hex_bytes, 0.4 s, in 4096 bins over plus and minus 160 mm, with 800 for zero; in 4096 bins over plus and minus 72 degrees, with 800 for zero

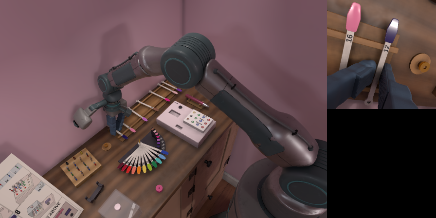R -261 750 585, -15 97 -17, -61 -23 -76, 11. Camera 768, -4 73 69, 100 6 0

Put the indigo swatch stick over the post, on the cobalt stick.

8007FF8007FA7FF800EDB
